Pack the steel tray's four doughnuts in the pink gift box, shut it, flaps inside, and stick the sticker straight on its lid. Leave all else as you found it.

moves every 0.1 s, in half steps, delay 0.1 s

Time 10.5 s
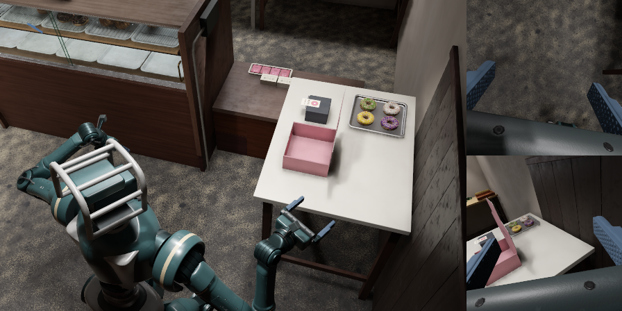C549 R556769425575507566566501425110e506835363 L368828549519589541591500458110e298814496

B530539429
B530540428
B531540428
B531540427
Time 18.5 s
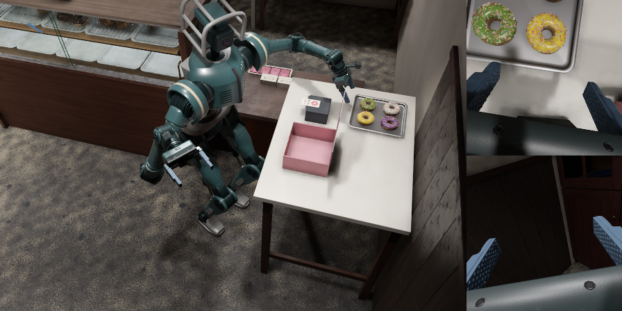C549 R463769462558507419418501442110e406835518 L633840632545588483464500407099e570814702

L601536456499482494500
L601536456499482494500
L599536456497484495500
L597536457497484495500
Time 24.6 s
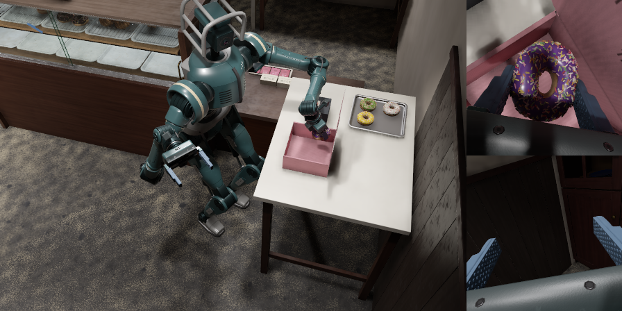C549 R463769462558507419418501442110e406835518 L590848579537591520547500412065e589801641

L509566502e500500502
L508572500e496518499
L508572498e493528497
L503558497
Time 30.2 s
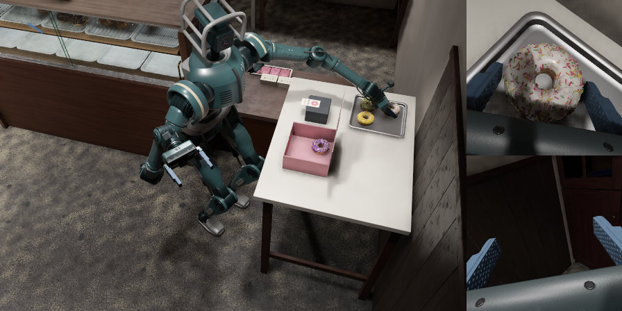C549 R463769462558507419418501442110e406835518 L690872640568573510514500401090e589803663

hold
hold
hold
L500498500
L500492500
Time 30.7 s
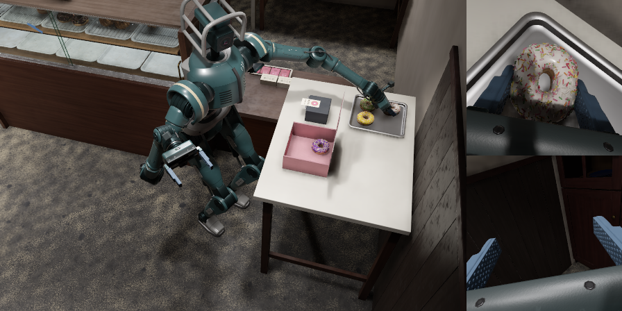C549 R463769462558507419418501442110e406835518 L690872640568573510514500401065e589803663

L500480500
L494450499
L481424498
L458414493500506500500
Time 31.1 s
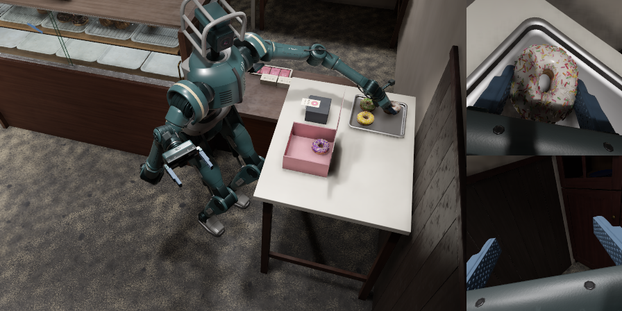C549 R463769462558507419418501442110e406835518 L690867640567573510514500401065e590800666

L432426488501512504500
L411452484503518505500
L398472481503522505500e470472582
L391486480503526505500e470480572
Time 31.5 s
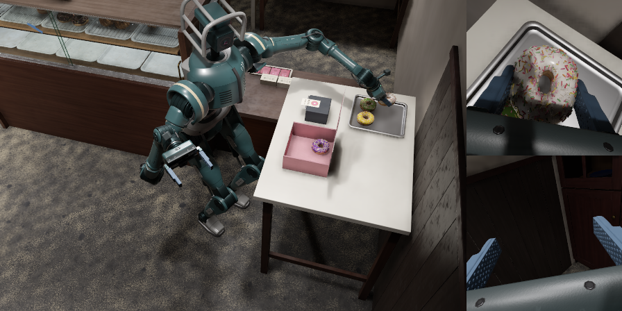C549 R463769462558507419418501442110e406835518 L677852637567574506507501400065e586791683

L389490479504526507500
L389492479504526507500
L389490479504526507500
L387490479504526507500
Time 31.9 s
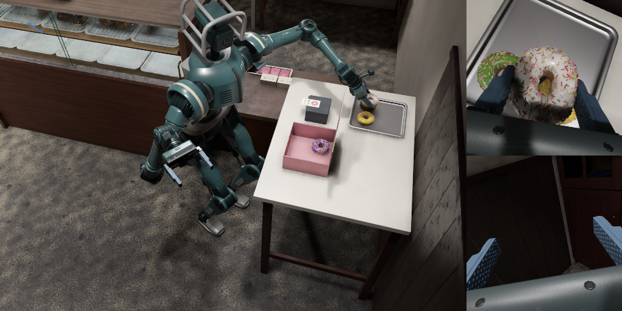C549 R463769462558507419418501442110e406835518 L654849633564577496489504401065e580788696

L387490479504526507500
L389490479504526507500
L389490479504526507500
L389490477504526507500
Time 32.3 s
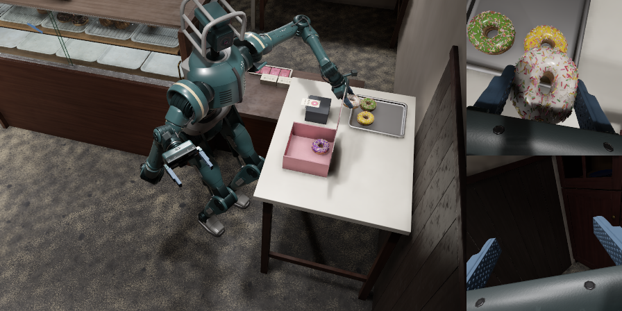C549 R463769462558507419418501442110e406835518 L631847628559580486471505405065e573787705

L390492472504526507500
L395494457504528509500
L403496441504530509500
Re498500500 L421498419504530507500e544494446
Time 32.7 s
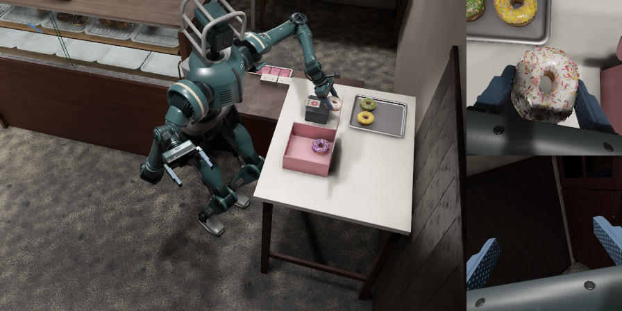C549 R463769462558507419418501442110e406835518 L609844622551583478453505412065e571787708

L437502405504528507500
L455502395504526507500
L464506391504526507500
L470506390504526507500
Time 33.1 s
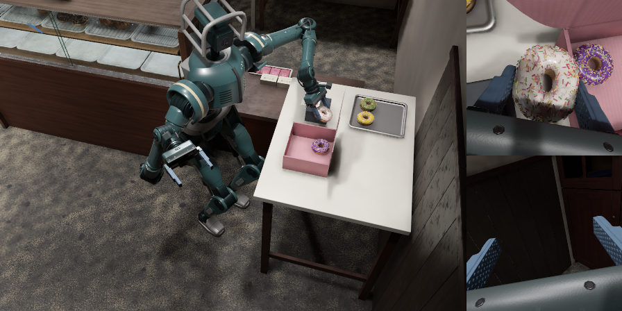C549 R463769462558507419418501442110e406835518 L595844603542586471436505423065e582786693

L470504390502526508500e537496396
L471504392502526508500e527494396
L471504392501526506500e519496398
L471504394501524506500e513502399
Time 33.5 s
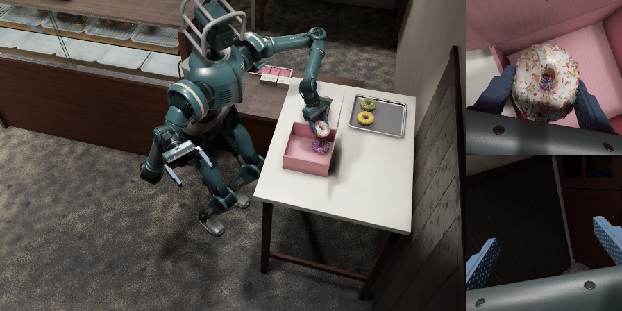C549 R463769462558507419418501442110e406835518 L589845580531589466423503437065e590786671

L474504397503524505500e506502405
L479502421503518503500e499498427
L487500448500512502500
L493500477
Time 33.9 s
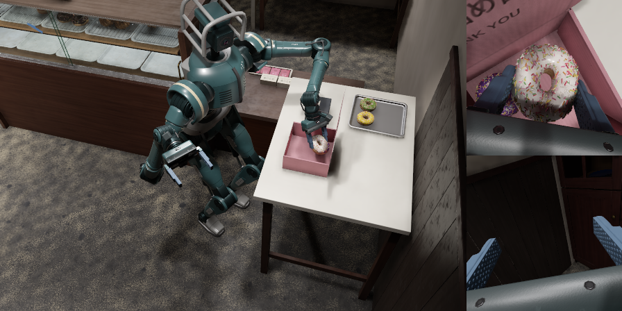C549 R463769462558507419418501442110e406835518 L584846559522591464413501450065e591786652

L498500492498502500500
hold
hold
L500516500
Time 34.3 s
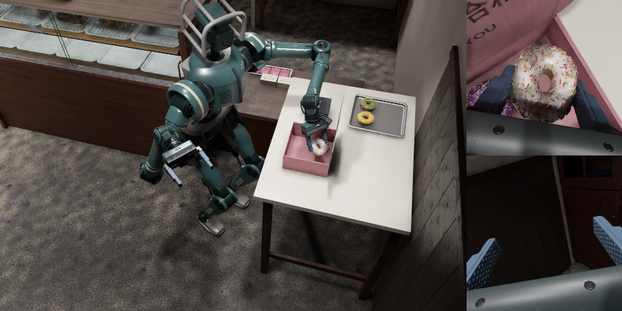C549 R463769462558507419418501442110e406835518 L583847556520591463412500452065e591786649

L502536500
L502556500500498500500
L503568497
L503574497
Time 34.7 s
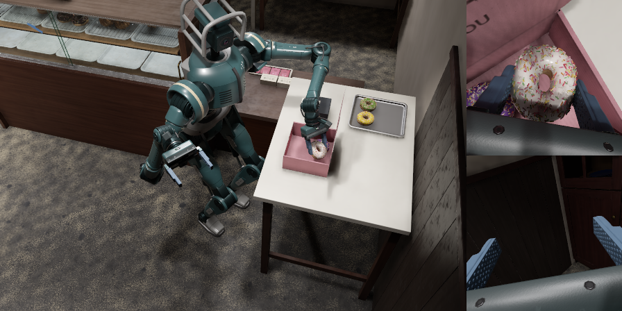C549 R463769462558507419418501442110e406835518 L584853556521590463412500452065e591789648

L508572498
L504558499
L502544500
L502526500e499504494
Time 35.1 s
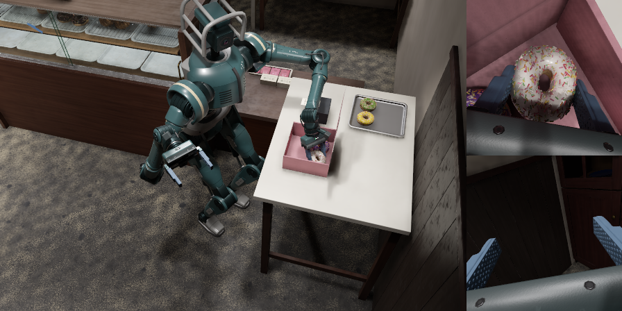C549 R463769462558507419418501442110e406835518 L585868556521591463412500452065e590797647

L500516500500500500520e499500496
L500506500
hold
hold
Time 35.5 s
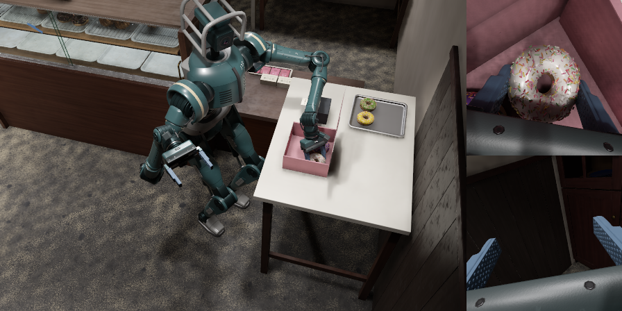C549 R463769462558507419418501442110e406835518 L585872556521591463412500452076e590798646

L500498500
L500488500
L500474500
L500450500
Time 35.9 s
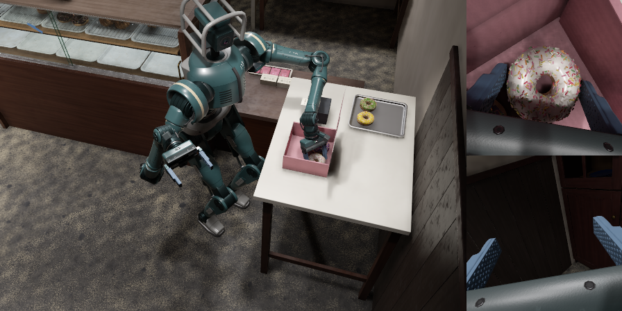C549 R463769462558507419418501442110e406835518 L585871556521591463412500452085e590798646

L498428502
L495408505
L493402514500500500514
L501422545502498502500e506458548
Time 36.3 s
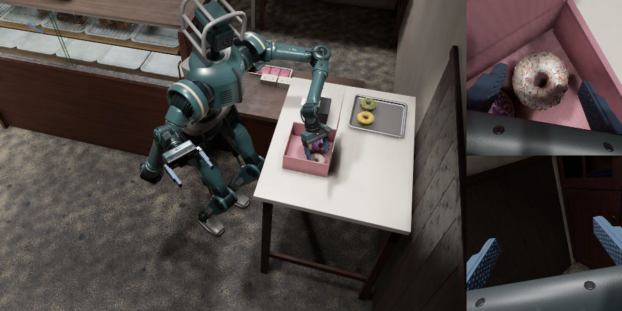C549 R463769462558507419418501442110e406835518 L584857556521590463412500452085e591792648

L513452579e500468578
L520480602502498502500e497486603
L523494608502498502500e489496609
L523498608e478498609
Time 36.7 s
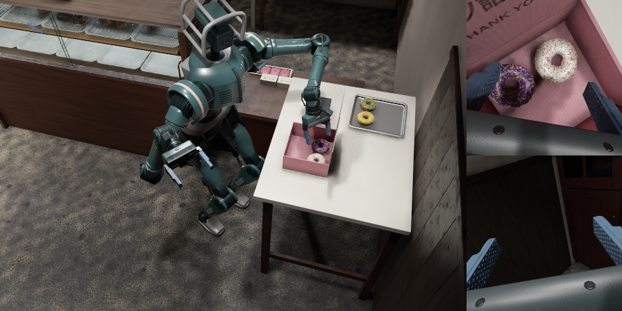C549 R463769462558507419418501442110e406835518 L586845570520591464413500451099e591785663

L523500610504498501500e471498615
L523500610
L525498609502498502500
L529500606502498502500
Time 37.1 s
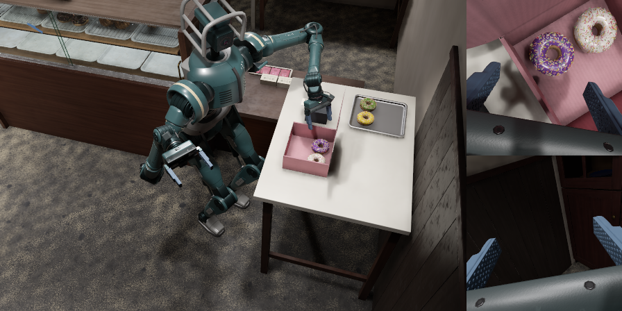C549 R463769462558507419418501442110e406835518 L590845593520592466414500450099e585785687

L537502605504496501500
L554508591
L574512576505498503500
L591518554505498503500
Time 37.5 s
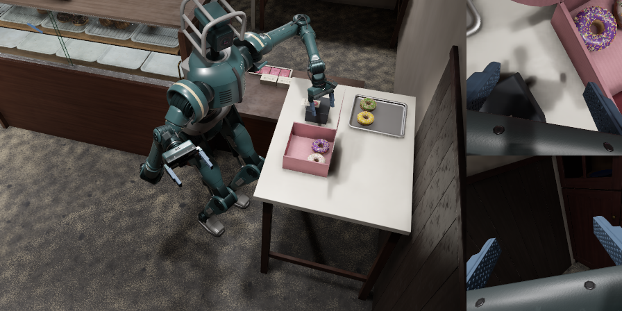C549 R463769462558507419418501442110e406835518 L598845615520592467415500448099e573786706

L601520534504496501500
L606524516
L606524506502498502500
L607524504502498502500e537498453
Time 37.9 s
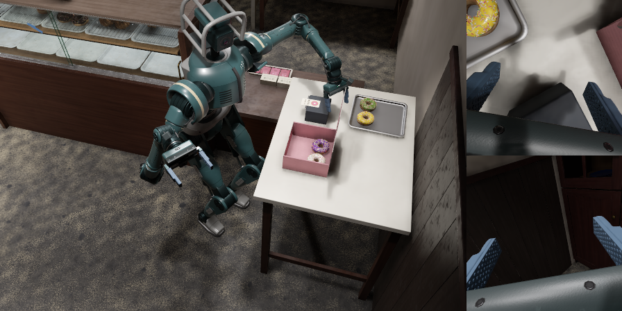C549 R463769462558507419418501442110e406835518 L618849623519594470416500446099e573787705

L607524504e539500445
L608524506502498500500e536502441
L601524505502496500500
L578518502
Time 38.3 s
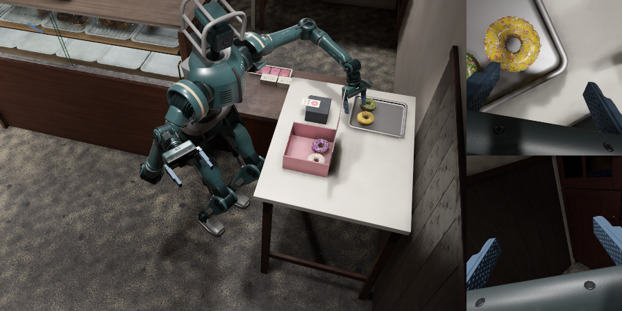C549 R463769462558507419418501442110e406835518 L640854625518594471416499445099e581787695

L551512501502498500500
L527504500
hold
hold
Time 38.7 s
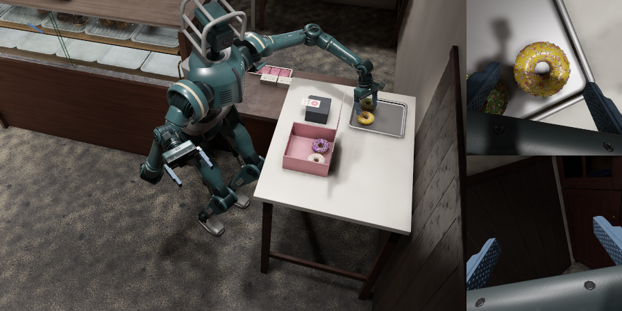C549 R463769462558507419418501442110e406835518 L653857625518595473417500444099e585789686

hold
L502520498500500500496
L501542494
L502562491
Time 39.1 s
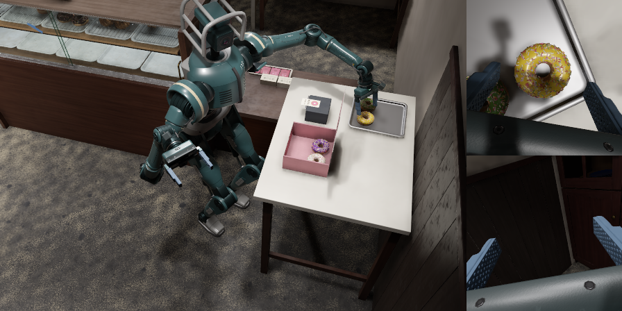C549 R463769462558507419418501442110e406835518 L653858625518594473417500444095e585789685

L502566491
L501552496
L502532498
L502514500
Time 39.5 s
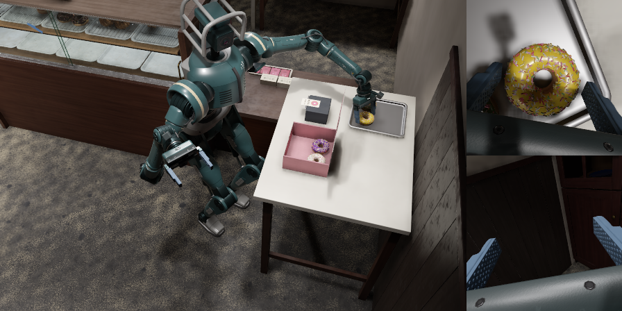C549 R463769462558507419418501442110e406835518 L653871624518595473417500444095e587794681

hold
hold
L500498500500500500470
hold
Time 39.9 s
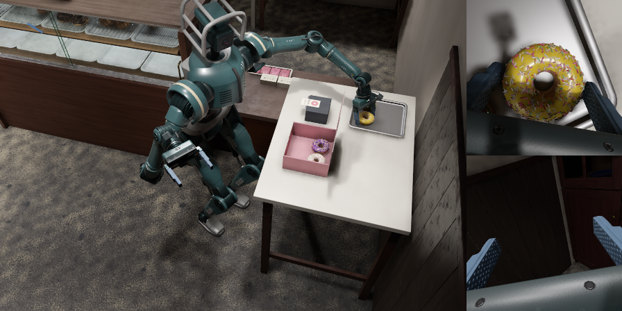C549 R463769462558507419418501442110e406835518 L653873624518595473417500444094e587795681

hold
hold
hold
L500500500500500500497
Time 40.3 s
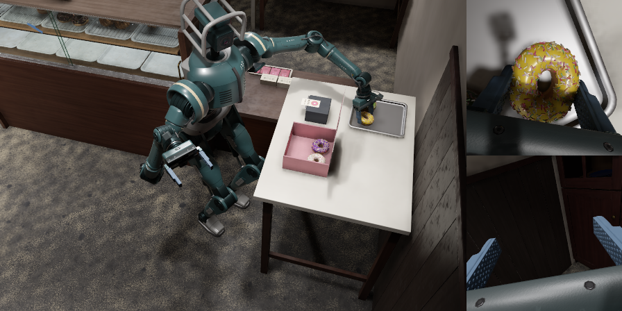C549 R463769462558507419418501442110e406835518 L653872624518595473417500444066e587795681

hold
hold
hold
L500492500
L498480500
